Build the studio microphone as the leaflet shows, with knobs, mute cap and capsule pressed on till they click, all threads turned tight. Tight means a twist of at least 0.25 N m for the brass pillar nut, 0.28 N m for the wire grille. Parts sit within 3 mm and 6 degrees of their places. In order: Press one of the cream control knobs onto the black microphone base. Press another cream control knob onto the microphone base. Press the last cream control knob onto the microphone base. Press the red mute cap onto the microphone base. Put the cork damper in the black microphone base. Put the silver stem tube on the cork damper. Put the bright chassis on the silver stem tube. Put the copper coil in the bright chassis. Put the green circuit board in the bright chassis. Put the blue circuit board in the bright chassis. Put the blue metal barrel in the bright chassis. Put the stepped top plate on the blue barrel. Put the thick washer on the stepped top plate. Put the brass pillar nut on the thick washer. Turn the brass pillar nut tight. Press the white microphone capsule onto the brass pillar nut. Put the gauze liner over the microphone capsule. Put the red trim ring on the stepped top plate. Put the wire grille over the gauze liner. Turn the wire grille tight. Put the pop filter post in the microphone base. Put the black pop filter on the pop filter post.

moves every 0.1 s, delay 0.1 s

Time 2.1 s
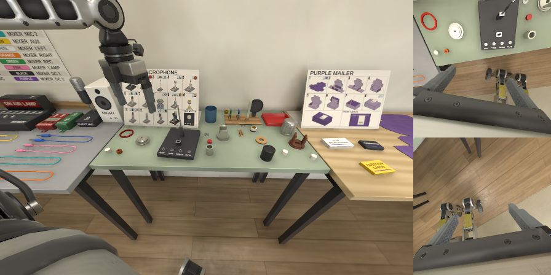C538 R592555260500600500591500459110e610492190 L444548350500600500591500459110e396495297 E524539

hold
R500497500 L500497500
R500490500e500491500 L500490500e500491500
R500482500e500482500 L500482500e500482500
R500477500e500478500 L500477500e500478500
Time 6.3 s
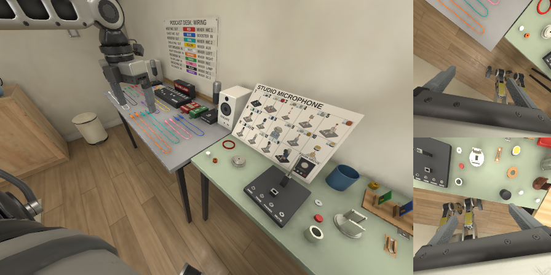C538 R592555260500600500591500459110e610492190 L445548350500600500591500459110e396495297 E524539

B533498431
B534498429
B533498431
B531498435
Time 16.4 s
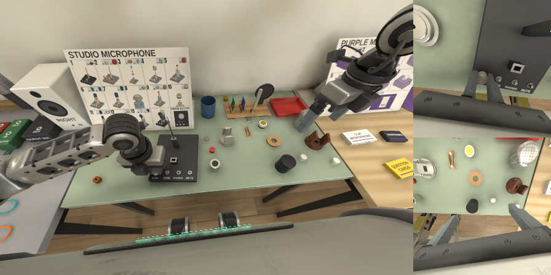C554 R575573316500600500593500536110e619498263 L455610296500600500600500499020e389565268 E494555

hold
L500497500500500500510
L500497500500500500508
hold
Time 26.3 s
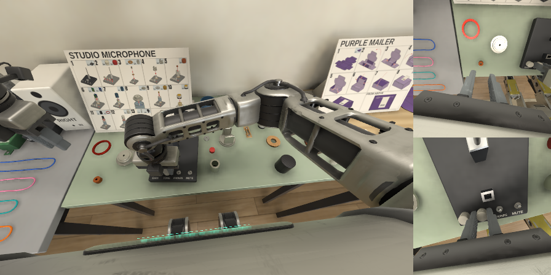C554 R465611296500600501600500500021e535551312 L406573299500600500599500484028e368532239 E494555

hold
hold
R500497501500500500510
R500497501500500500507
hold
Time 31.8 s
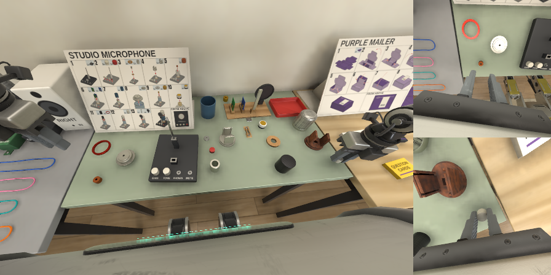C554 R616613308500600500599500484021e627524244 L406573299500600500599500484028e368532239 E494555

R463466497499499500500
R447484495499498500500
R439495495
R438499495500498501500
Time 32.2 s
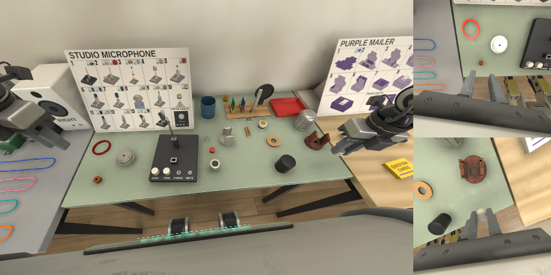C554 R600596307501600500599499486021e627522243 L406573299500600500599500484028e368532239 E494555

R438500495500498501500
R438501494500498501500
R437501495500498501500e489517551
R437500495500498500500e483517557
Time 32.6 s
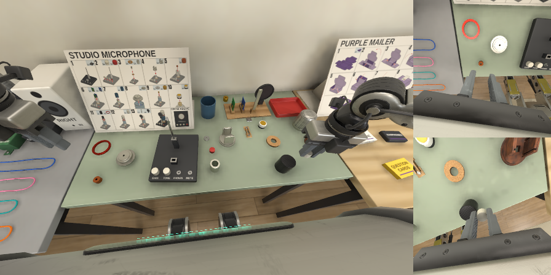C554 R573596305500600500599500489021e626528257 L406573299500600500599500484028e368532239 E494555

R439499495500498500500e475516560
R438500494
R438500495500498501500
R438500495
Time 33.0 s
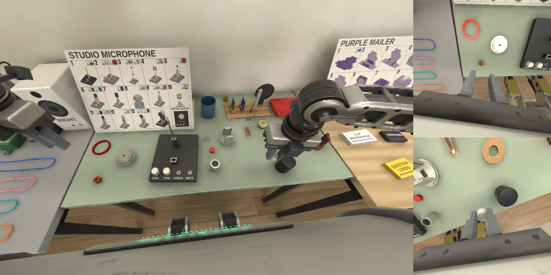C554 R546596302501600500600499491021e615535284 L406573299500600500599500484028e368532239 E494555

R438500494500498500500
R438500494500498500500
R438500495500498501500
R438501495500498501500
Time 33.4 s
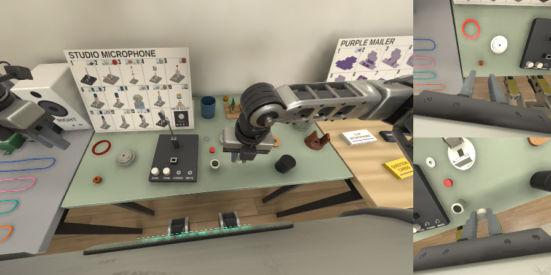C554 R522596300501600500600499494021e590543306 L406573299500600500599500484028e368532239 E494555

R438504494500498501500
R438508494500498501500
R442515495500498501500
R448520496500498501500
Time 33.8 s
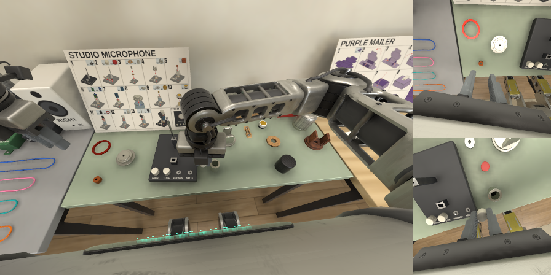C554 R492598298501600500600499497021e562547315 L406573299500600500599500484028e368532239 E494555

R462521497
R478518499
R491511500
hold
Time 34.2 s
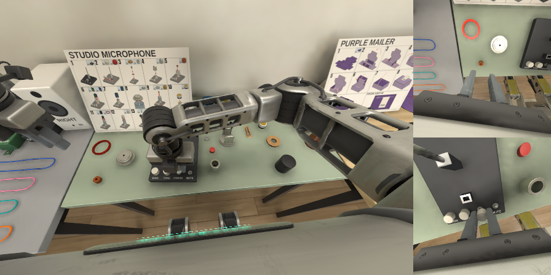C554 R475606296500600500600500499021e545551314 L406573299500600500599500484028e368532239 E494555

R500500500
hold
hold
R500501501
R500503501
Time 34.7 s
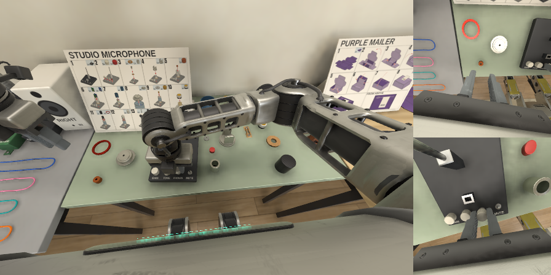C554 R474607296500600500600500499021e545551313 L406573299500600500599500484028e368532239 E494555

R500506500
R500507500
hold
hold
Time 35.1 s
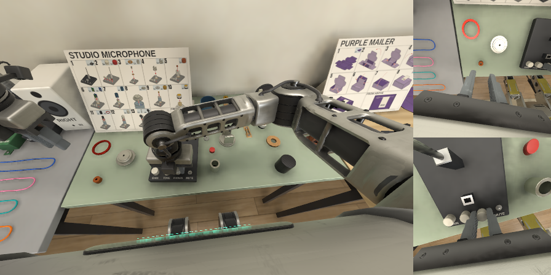C554 R474609296500600500600500499021e544552313 L406573299500600500599500484028e368532239 E494555

R500500500
R500494500
R500494500
hold
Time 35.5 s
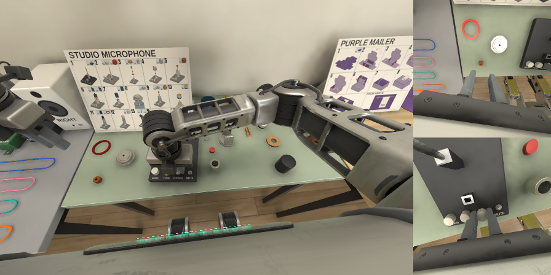C554 R474608296500600500600500499021e545552313 L406573299500600500599500484028e368532239 E494555

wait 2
R500501500
R500504500
R500506500
R500504500
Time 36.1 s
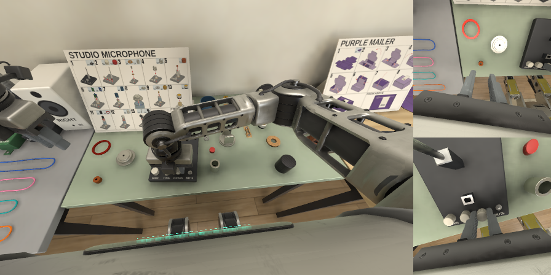C554 R474609296500600500600500499021e545552313 L406573299500600500599500484028e368532239 E494555

R500502500
hold
hold
R500503500
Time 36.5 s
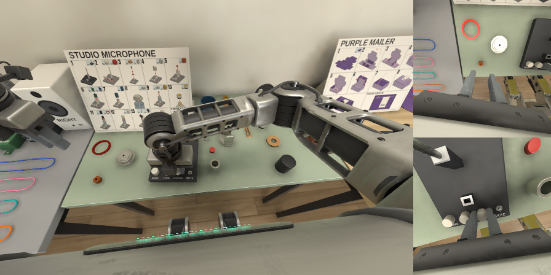C554 R474609296500600500600500499021e545552313 L406573299500600500599500484028e368532239 E494555

R500507500
R500509500
R500511500
R500511500
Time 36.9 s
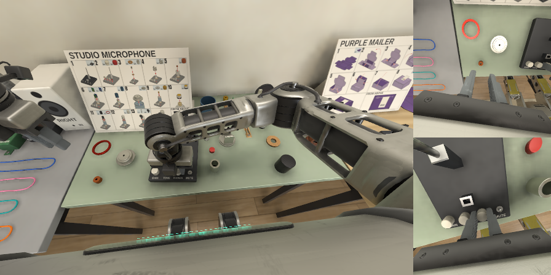C554 R474611296500600501600500499021e544553313 L406573299500600500599500484028e368532239 E494555

R500509500
R500504500
R500499500
R500497500
hold
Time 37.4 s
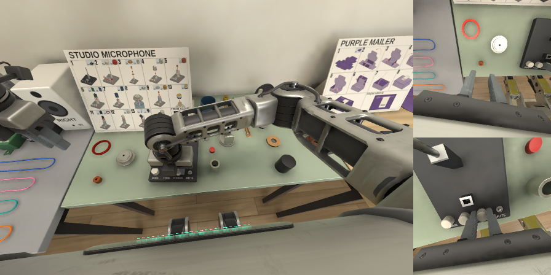C554 R474610296500600500600500499021e545553313 L406573299500600500599500484028e368532239 E494555

hold
hold
R500497500500500500510
R500497500500500500507
hold
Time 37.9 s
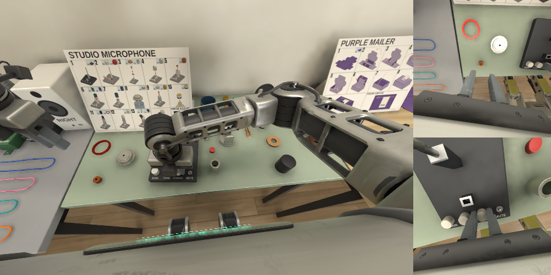C554 R474610296500600501600500499031e545553313 L406573299500600500599500484028e368532239 E494555

hold
R500499500
R500490500
R502480502
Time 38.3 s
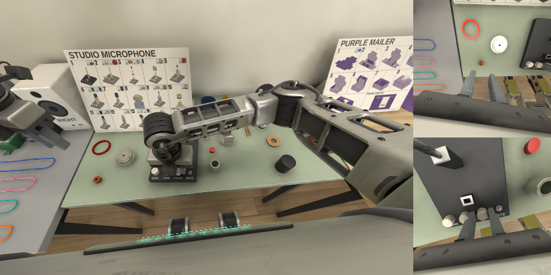C554 R474609296500600500600500499028e544552313 L406573299500600500599500484028e368532239 E494555

R515482512499498500500
R529489524499496500500
R539497533500495500500
R542503536500495500500
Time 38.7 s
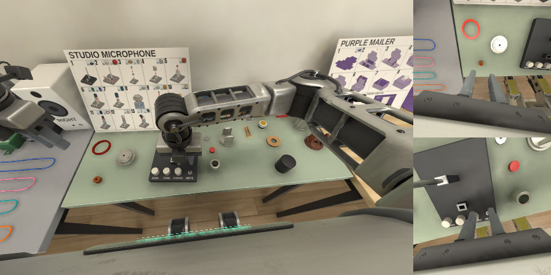C554 R483602303500600500600500503028e552548315 L406573299500600500599500484028e368532239 E494555

R541511534500496500500
R538518531500496500516
R529519524500497499500
R519515516
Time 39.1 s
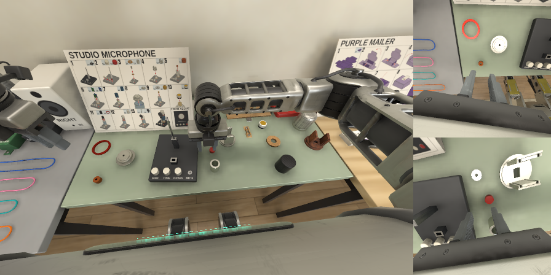C554 R498607316499600500600501509039e571546313 L406573299500600500599500484028e368532239 E494555

R509509508501499500500
R503503503
R500500500500500500500
hold
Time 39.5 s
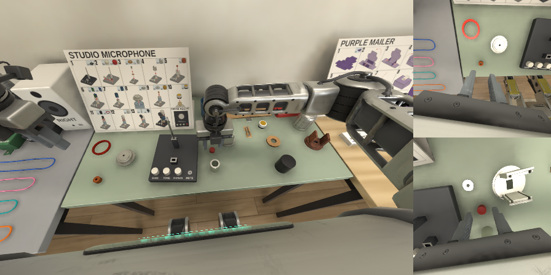C554 R504611321500600500599500510044e575547312 L406573299500600500599500484028e368532239 E494555

hold
R500500500
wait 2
R500507500
R500513499
R500515499
R500513500
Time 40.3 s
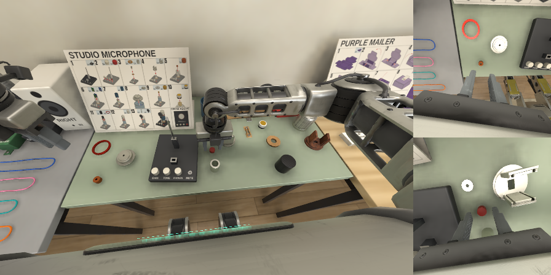C554 R504613321500600500599500510044e574548312 L406573299500600500599500484028e368532239 E494555

R500508500
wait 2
R500500500500500500460
R500500500500500500460
R500500500500500500460
hold
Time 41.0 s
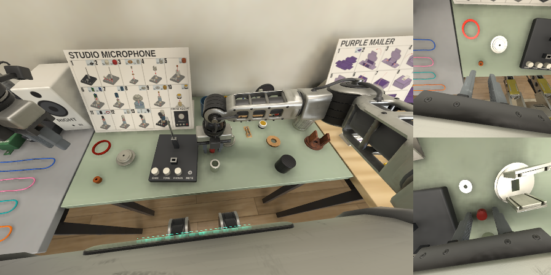C554 R504617320500600500599500510044e574550311 L406573299500600500599500484028e368532239 E494555

hold
hold
R500500500500500500468
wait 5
R499489499
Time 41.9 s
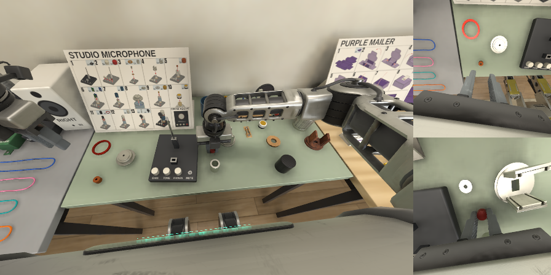C554 R504617320500600500599500510020e574550311 L406573299500600500599500484028e368532239 E494555

R497477496500501500500
R491467489
R485464481500502500500
R477475471500504499500
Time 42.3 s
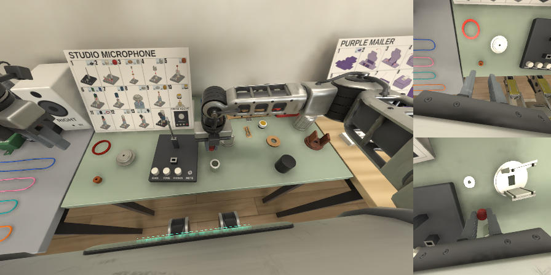C554 R502609318500600500600500509020e573547312 L406573299500600500599500484028e368532239 E494555

R470491463499505499500
R468503461499505500500
R472509464500504501500
R480512475500503501500
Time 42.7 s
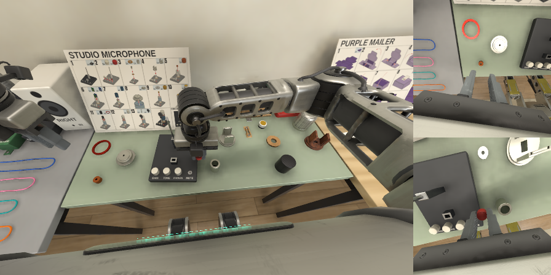C554 R490603304501600500600499503020e561547315 L406573299500600500599500484028e368532239 E494555

R488512486500502500500
R495508494
hold
hold
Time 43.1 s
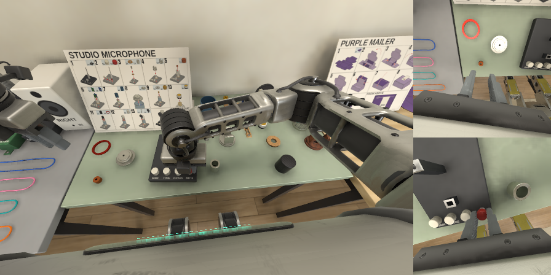C554 R484607296500600500600500499020e554551314 L406573299500600500599500484028e368532239 E494555

hold
R500501500
R500502499
R500503499
R500504500
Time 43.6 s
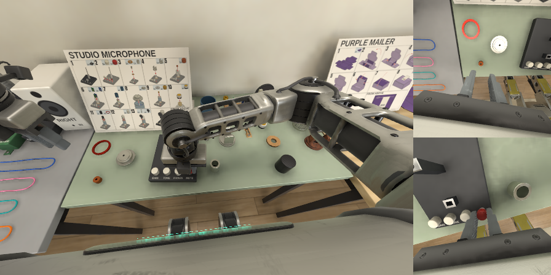C554 R484608296500600500600500499020e554551314 L406573299500600500599500484028e368532239 E494555

R500504501
R500504500
hold
R500501500
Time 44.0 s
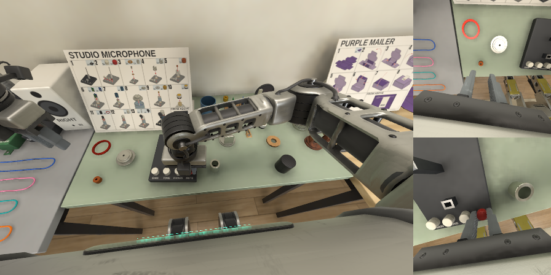C554 R484609296500600500600500500020e554552314 L406573299500600500599500484028e368532239 E494555

hold
hold
R500504500
R500507500
R500509500
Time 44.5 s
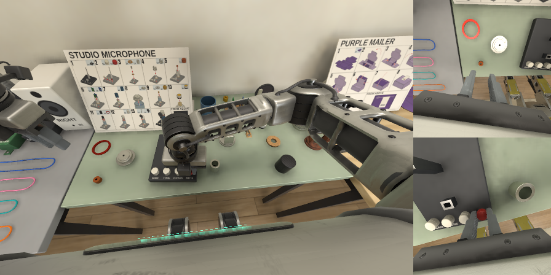C554 R484610296500600500600500500020e554552314 L406573299500600500599500484028e368532239 E494555

R500509500
R500510500
R500509500499500500500
R500504500
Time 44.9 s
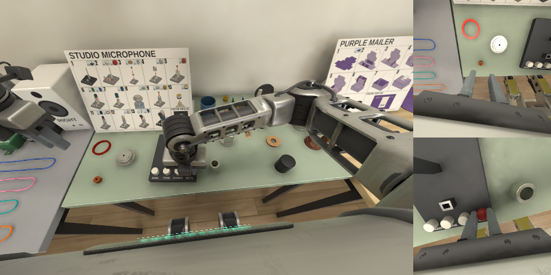C554 R484611296500600500600500500020e554552314 L406573299500600500599500484028e368532239 E494555

R500498500
R500497500
hold
hold
